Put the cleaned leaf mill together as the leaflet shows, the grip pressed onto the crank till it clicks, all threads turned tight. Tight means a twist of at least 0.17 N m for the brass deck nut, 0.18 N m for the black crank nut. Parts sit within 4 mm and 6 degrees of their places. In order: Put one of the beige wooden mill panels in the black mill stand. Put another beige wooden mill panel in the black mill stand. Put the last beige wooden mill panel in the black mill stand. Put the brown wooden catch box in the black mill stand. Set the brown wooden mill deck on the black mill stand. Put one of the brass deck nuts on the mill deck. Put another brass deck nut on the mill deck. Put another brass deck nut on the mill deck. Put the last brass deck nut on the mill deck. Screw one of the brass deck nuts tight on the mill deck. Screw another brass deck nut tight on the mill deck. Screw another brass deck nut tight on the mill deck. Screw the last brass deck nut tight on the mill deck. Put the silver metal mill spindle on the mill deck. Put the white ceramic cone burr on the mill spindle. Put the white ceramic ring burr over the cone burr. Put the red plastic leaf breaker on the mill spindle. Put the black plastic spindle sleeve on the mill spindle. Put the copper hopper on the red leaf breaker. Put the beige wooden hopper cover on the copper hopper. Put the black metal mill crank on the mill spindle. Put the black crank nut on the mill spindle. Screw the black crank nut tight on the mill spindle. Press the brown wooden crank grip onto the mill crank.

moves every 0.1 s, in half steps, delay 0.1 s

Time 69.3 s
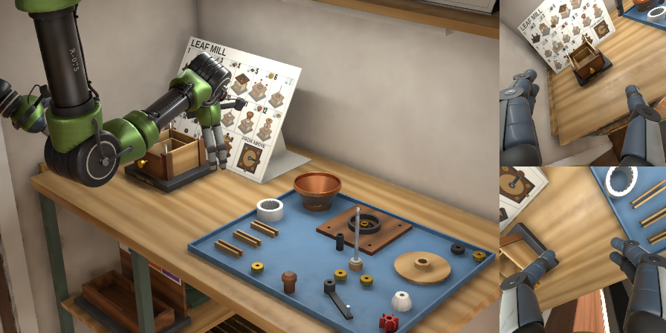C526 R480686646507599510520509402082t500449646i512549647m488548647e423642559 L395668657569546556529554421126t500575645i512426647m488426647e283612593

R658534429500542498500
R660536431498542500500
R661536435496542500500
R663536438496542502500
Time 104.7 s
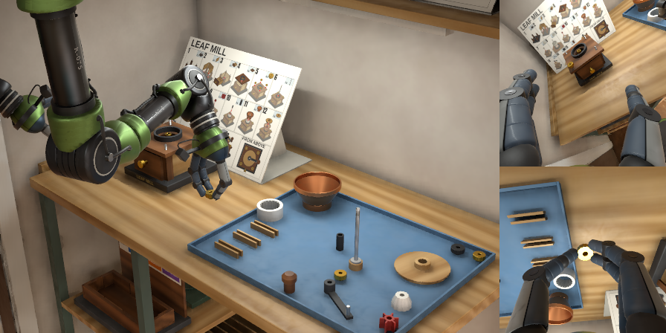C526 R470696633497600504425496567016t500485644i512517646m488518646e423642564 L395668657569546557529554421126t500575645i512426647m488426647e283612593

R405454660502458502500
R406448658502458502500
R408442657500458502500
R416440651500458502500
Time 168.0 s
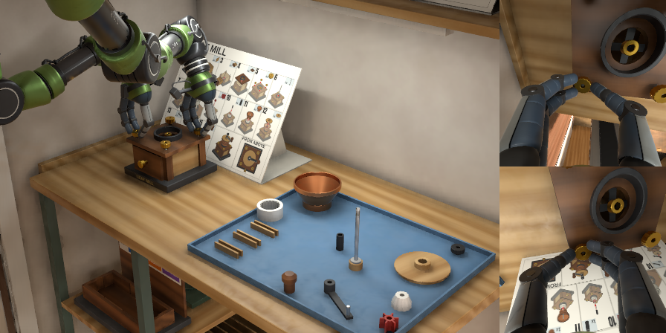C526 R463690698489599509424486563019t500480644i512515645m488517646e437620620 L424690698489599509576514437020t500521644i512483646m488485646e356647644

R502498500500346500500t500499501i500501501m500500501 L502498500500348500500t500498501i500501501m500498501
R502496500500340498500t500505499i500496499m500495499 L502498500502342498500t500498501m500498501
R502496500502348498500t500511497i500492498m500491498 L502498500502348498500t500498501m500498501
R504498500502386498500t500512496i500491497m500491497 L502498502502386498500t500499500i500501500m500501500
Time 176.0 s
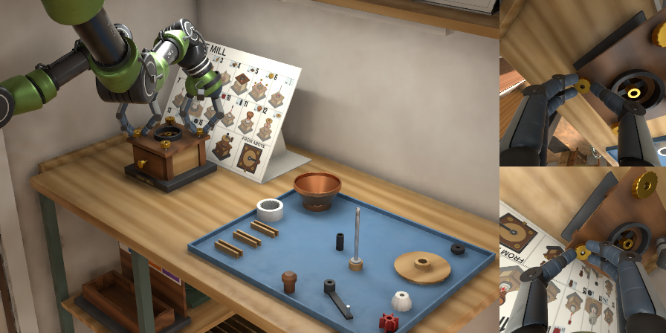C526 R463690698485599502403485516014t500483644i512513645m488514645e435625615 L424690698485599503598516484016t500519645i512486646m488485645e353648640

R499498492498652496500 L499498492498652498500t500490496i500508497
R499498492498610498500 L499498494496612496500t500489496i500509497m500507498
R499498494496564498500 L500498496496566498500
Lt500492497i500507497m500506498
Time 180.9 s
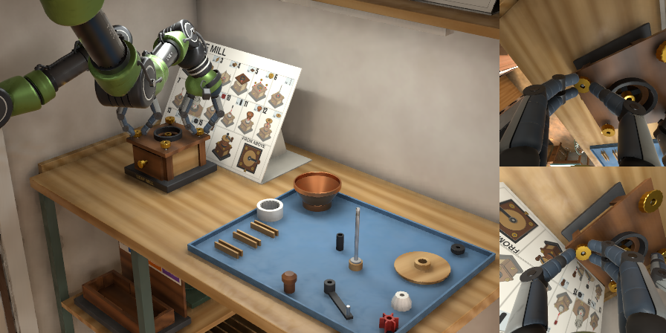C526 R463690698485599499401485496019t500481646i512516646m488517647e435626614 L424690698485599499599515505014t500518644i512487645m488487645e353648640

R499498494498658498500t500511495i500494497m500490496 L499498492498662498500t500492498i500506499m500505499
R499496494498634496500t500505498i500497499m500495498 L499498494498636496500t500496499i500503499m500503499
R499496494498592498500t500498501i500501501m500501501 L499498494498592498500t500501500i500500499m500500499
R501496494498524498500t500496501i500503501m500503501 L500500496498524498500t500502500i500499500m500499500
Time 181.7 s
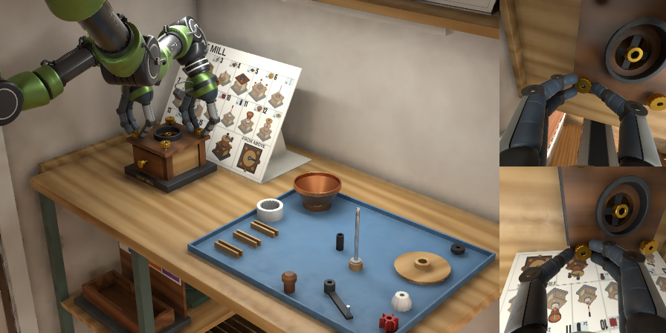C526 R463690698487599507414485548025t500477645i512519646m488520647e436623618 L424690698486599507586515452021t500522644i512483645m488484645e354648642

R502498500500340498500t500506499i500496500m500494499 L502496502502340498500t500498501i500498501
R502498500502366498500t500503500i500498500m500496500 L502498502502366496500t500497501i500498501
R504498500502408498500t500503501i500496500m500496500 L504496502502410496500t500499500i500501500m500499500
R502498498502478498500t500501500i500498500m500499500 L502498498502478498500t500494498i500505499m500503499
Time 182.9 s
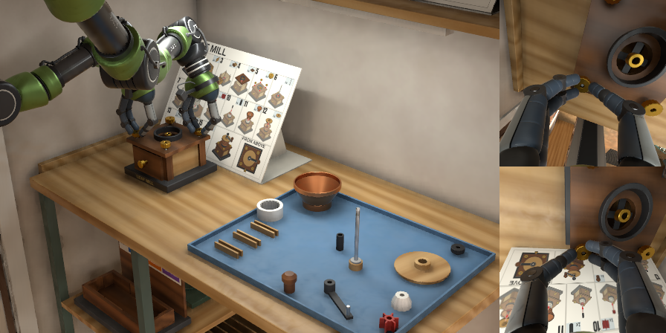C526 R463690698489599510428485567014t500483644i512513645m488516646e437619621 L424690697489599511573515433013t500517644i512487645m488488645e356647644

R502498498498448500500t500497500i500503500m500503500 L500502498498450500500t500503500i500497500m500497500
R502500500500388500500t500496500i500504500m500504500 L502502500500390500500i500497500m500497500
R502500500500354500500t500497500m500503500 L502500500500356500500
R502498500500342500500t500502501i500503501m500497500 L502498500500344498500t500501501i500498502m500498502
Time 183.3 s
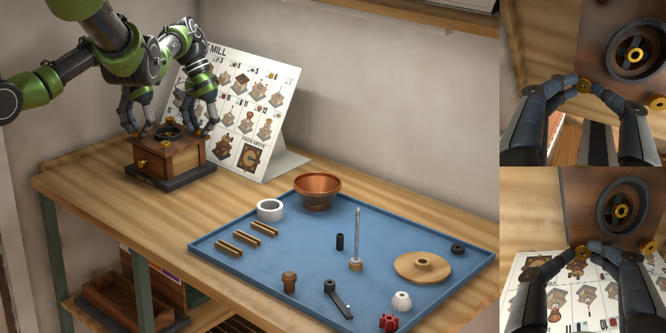C526 R463690698487599507414485548022t500479644i512516645m488519646e436623618 L424690698486599507587515452019t500521644i512484645m488485644e354648642

R502496500500340498500t500502501i500503501 L502496500502342498500t500495499i500503500m500502500
R502496500502366498500t500502501i500503501 L502496500502366496500t500490497i500507498m500506499
R502498500502408498500t500500501i500500501m500499500 L504496500502408498500t500489496i500508497m500508497
R502498498502478498500t500505498i500496499m500497499 L502498498502478498500t500490497i500507498m500506498
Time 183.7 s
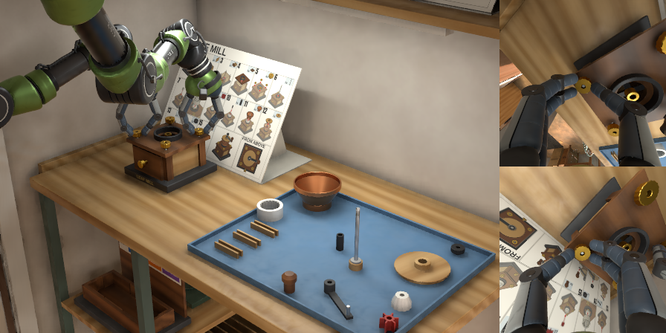C526 R463690698486599495405485472021t500480645i512519646m488516646e435628611 L424690698486599495595515528016t500519644i512486645m488486645e351648638

R502498496502552498500t500510496i500492498m500493497 L500498496502552500500i500507498
R499498492502612498500t500511495i500491497m500492497 L499500494500612500500m500506499
R499498492502646498500t500510497i500493498m500490497 L499500494500644500500i500507498
R499498494500658498500t500508498i500496499 L497500494498658498500t500491497m500505499
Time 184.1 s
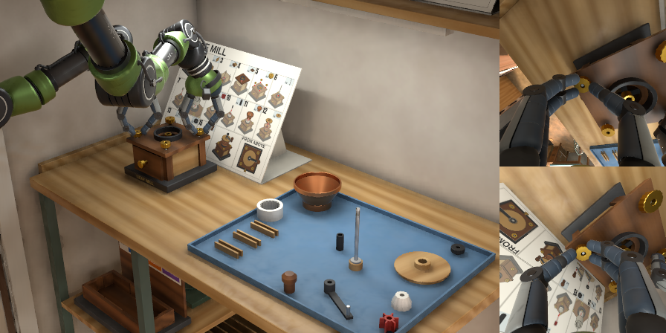C526 R463690698485599499401485495015t500483644i512513645m488516646e435626614 L424690698485599499599515505012t500517644i512487645m488488645e353648640

R499498494498660498500t500509497i500496499m500489496 L497500492498662498500
R499498494498634498500 L497500494498636496500
R501498494498588498500t500510496i500495498 L499500494496590498500
Rt500510497 L500500496496546498500
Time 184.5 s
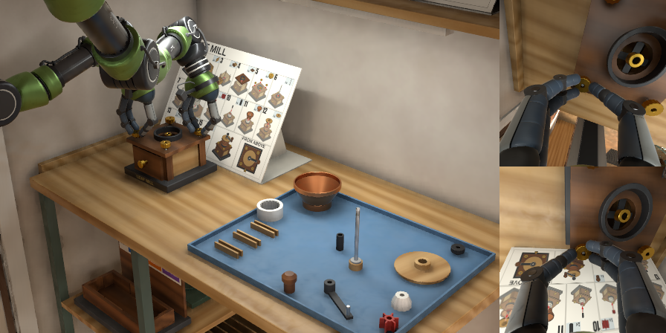C526 R463690698489599510428485567013t500483644i512513645m488514645e437619621 L424690697489599511573515433012t500517644i512488645m488488645e356647644

Lt500492498i500504499
Rt500506498i500497499m500495499 Lt500497500i500501500m500501500
Lt500499500
hold
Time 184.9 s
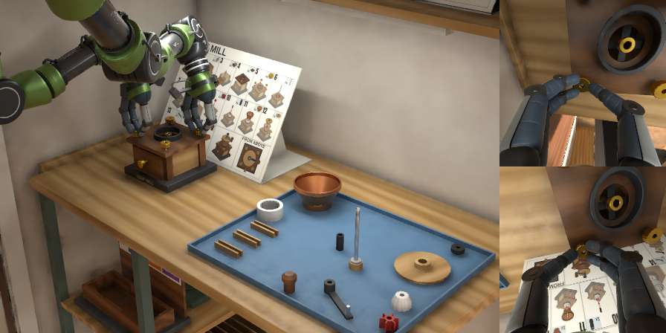C526 R463690698491599511436486576012t500484644i512513645m488514645e437619621 L424690697491599511564514424012t500517644i512487645m488488645e357647645

R500502496498502500500t500503499i500498499m500497499 L500502498500502500500t500499500i500501500m500501500
R500502496498504500500t500499500i500499500m500499500 L500502498500504500500t500499500
R500502496500478500500t500498500i500501500m500501500 L500502498500478500500t500501500i500499500m500499500
R500502498500430500500t500497500i500503500m500503500 L500502500500430502500t500502500i500497500m500497500
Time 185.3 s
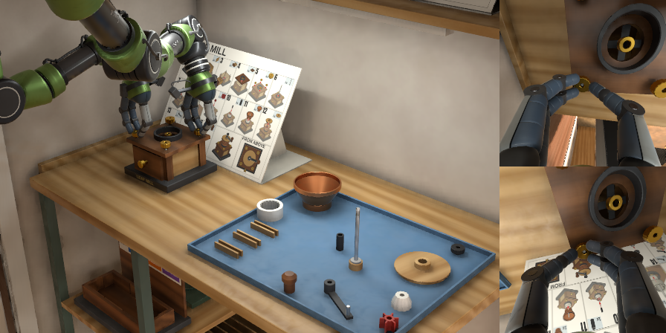C526 R463690698491599510436486576014t500483644i512514645m488514646e437618622 L424690697491599510564514424014t500518645i512487645m488487645e357647645

R500502500500382502500t500496500i500504500m500504500 L500502502500382502500t500504500i500496500m500496500
R500500500500352500500i500504500m500504500 L502502500500352500500i500495500m500496500
R502498500500340500500t500502500i500500501m500498500 L502498500502342498500t500496499i500502500m500502500
R502496500502338498500t500506499i500497500m500495499 L502498500504342498500t500490498i500507499m500506499
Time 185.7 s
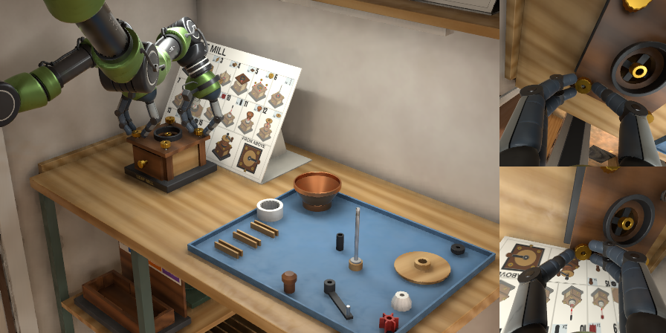C526 R463690698485599502403485519021t500480644i512517645m488518645e435625616 L424690698485599502597516482020t500521645i512483645m488484645e353648641

R502496500502364496500t500507499i500496500 L502496500504366498500t500487496i500510498m500510498
R502498500502408496500i500496499m500495499 L502498500504408498500
R502498498502476498500t500506498i500497499 L500498500502476498500t500489496
R500500496502552500500t500507497i500496499m500494498 L500498498500552498500i500508497
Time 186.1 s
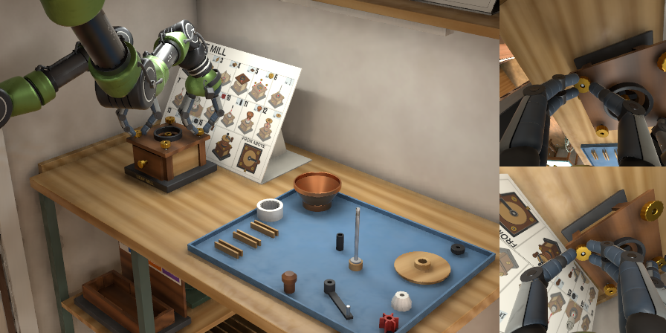C526 R463690698487599494408486463015t500482644i512514645m488516646e435629611 L424690698486599495592515537014t500518644i512486646m488487645e351648638

R499500494502612500500t500504499i500499500m500495499 L500498496500612500500
R499500494500646498500i500500501 L499500494500646500500
R499498494500658498500t500505499m500494499 L499500494500658498500
R499498494498660498500t500506498i500498500m500493498 L499500494498662496500
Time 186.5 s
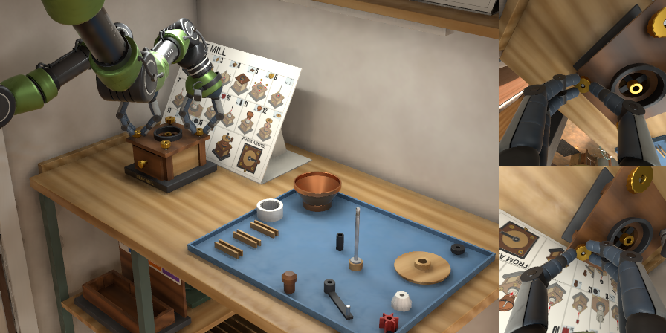C526 R463690698485599504405485526015t500483644i512514645m488516646e435624616 L424690697485599504595516474013t500518644i512487645m488488645e354648641

R499500492498636498500t500503499i500499499m500497499 L499498494498638496500t500495498i500503499m500503499
R499498492496592498500t500499500m500501500 L499498494498594498500t500501500i500501500m500501500
R499500494498524498500t500498500i500501499m500503500 L500498496498524498500t500502500i500499500m500499500
R502498498498448500500t500497500i500503500m500504500 L502500498498448500500t500503500i500497500m500497500
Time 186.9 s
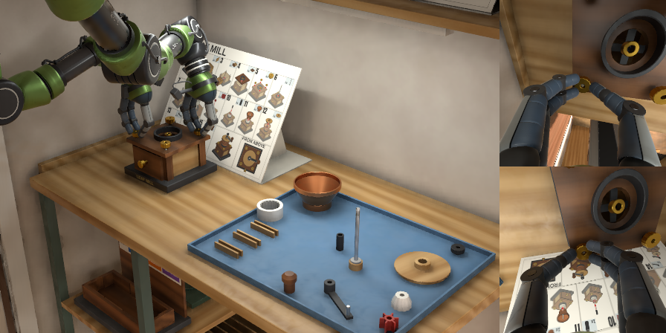C526 R463690698490599510433486572017t500481644i512514645m488517646e437619621 L424690697490599511568514428016t500520644i512486645m488487646e356647644

R502500500500388500500t500496500i500504500m500504500 L502500500498390500500t500503500i500496500m500496500
R502498500500354500500t500497500 L502500500500356500500t500503500i500496500m500496500
R502496500500342498500t500502501i500499502m500497501 L502498500502344500500t500497500i500501501m500502500
R502496500502340498500t500502501i500499502m500497501 L502498500502342498500t500492498i500506499m500507499
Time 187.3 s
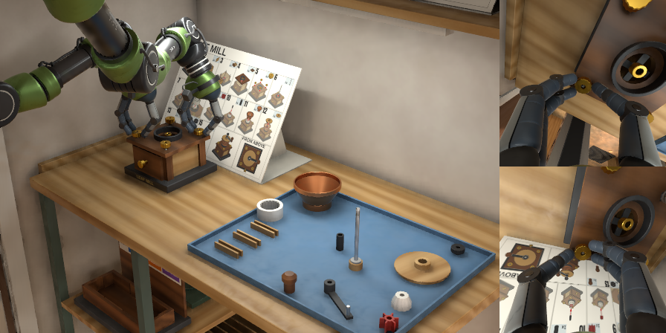C526 R463690698485599502403485519023t500479645i512517645m488520646e435625616 L424690698484599502597516482021t500522644i512483645m488484646e353648641

R502496500502366498500t500503501m500496501 L502498502502366496500t500488496i500510497m500510497
R504498500502408498500t500501500m500499500 L502498502502408496500t500501501i500499501m500498501
R502498498502476498500t500506498i500496498m500496498 L502498500502476498500t500498500i500501500m500501500
R502500496502552498500t500510496i500493497m500493497 L502498496502552500500t500493498i500504499m500505498
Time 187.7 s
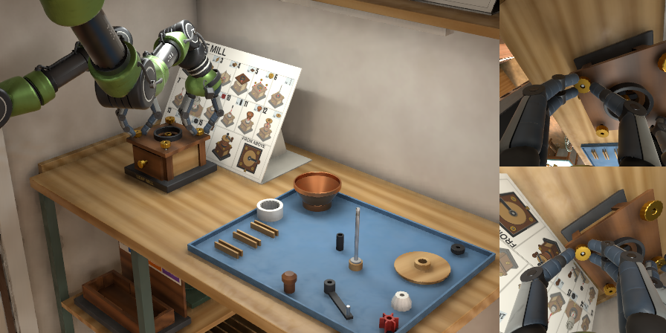C526 R463690698487599494408485463018t500481645i512516646m488517647e435629611 L424690698487599494592515537017t500519645i512485646m488485646e351648638

R499500494500612500500t500507497i500495498m500495498 L499500494502612500500t500492497i500506498m500507497
R499500494500646500500t500508498i500496499m500493498 L499500494500646500500t500494498m500506498
R499498494500658498500t500508497i500496499m500491497 L499498494498658498500t500494498
R499498494500660496500t500510497i500494499m500490497 L499498494498660498500t500492497i500506498
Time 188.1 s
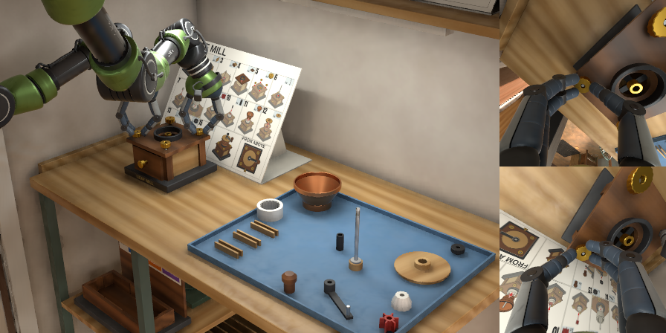C526 R463690698485599504405484526015t500483644i512513645m488516646e436624616 L424690697485599504595516474014t500518644i512487645m488488645e354648641

R499498494498636496500t500505498i500497499m500495498 L499498494498636496500t500496499i500503499m500503499
R501498494498594498500t500499500i500500499m500501500 L499500494498594498500t500501500i500499500m500500499
R502498496498526498500t500498500i500502500m500502500 L502500496498524498500t500502500i500498500m500498500
R504498498498450500500t500497500i500503500m500503500 L502500498498448500500t500503500i500497500m500497500
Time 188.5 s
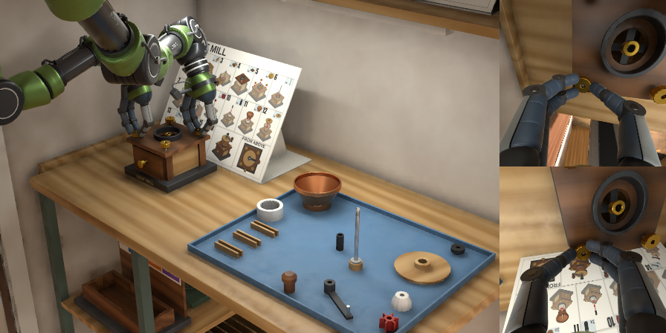C526 R463690698491599511434486573017t500482645i512514645m488518646e437619621 L424690697491599511566514426016t500519644i512485646m488487645e357647644

R504498500498390500500t500496500i500504500m500503500 L502498500500388500500t500503500i500497500m500496500
R502498500500354500500m500503500 L502498500500354500500t500503500i500497500m500497500
R502498500500342498500t500500501i500501501m500499500 L502496500502342500500t500498501i500501501m500497501
R500498498502340498500t500506499i500496500m500494499 L502498502502342498500t500498501m500497502
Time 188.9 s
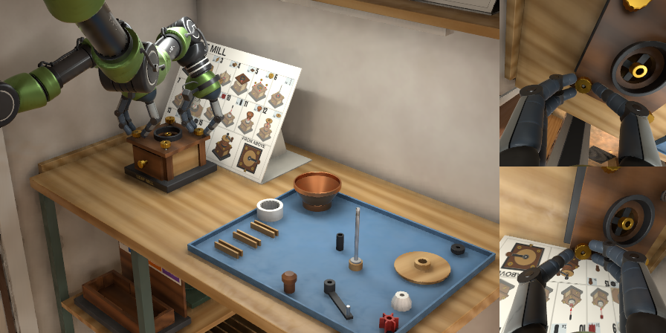C526 R463690698485599502403485519024t500478645i512518645m488520646e435625616 L424690698484599502597516482022t500522644i512482646m488483645e353648641

R502498500502366498500t500511497i500492499m500491498 L502498502502366496500
R502498500502408498500t500499500i500501500m500499500 L504498502504410496500i500501500m500500501
R502498500502478498500t500503499i500501500m500499500 L502498498502478498500t500495498i500503498m500505498
R500498496502552498500t500507498i500498499m500496499 L500498496502552500500t500491496i500507497m500508497
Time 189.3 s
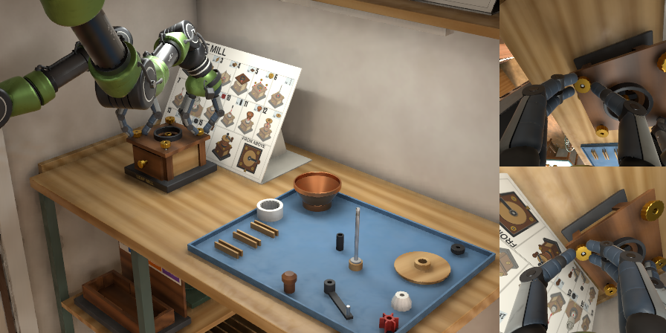C526 R463690698487599494408486463018t500481644i512515646m488517646e435629611 L424690698487599494592514537020t500520645i512484646m488482646e351648638

R499500492500612500500t500505499i500498499m500497499 L499498494500610500500t500495498i500504498m500504498
R499498492500646500500i500498500 L499498494500644500500t500496499i500504499m500502500
R499498492500658498500t500505499i500498500m500497499 L499500492498658498500t500495499m500501500
R497498492498660498500t500506498i500497499m500496498 L499500492498662498500t500494499i500504500m500502500
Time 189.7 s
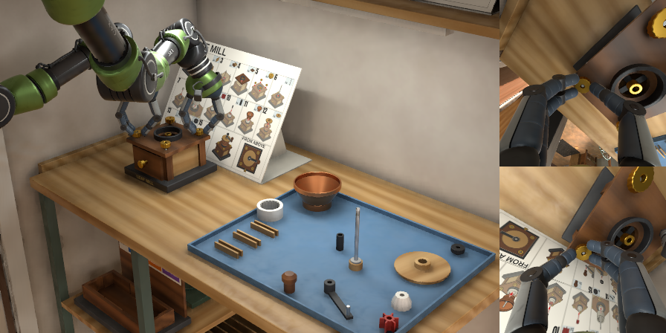C526 R463690698485599504405485527016t500482644i512514645m488516646e436624616 L424690698485599504595516474015t500518644i512487645m488486645e354648641

R497498492498636496500t500503499i500498499m500498499 L499498494498638498500t500497499i500502500m500501500
R499498494498592498500t500499500i500500499m500500501 L499498494498594498500t500501500i500500499m500500499
R502498496498524498500t500498500i500502500m500502500 L500500496498524498500t500502500i500498500m500498500
R502498498498448500500t500497500i500503500m500503500 L500500498498448498500t500503500i500497500m500497500
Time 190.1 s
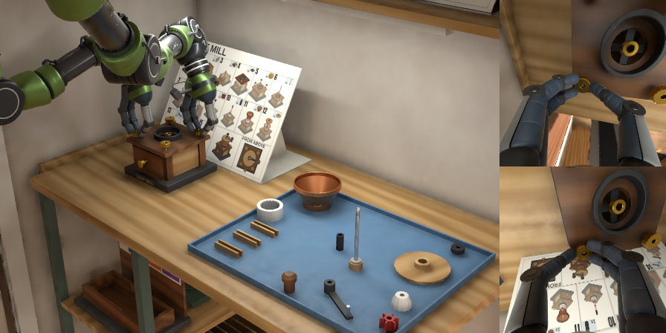C526 R463690698491599510432486572019t500481644i512515645m488517646e437619621 L424690697490599511567514428017t500520644i512485645m488485645e357647644

R502498500498390500500t500497500i500504500m500503500 L502500500500388500500t500503500i500497500m500496500
R502498500500354500500 L502498502500354500500
R502498500500342500500t500502501i500498502m500497501 L502496502502342500500t500498501i500501501m500501502
R502498498502340498500i500499502 L502496502502342498500m500501502
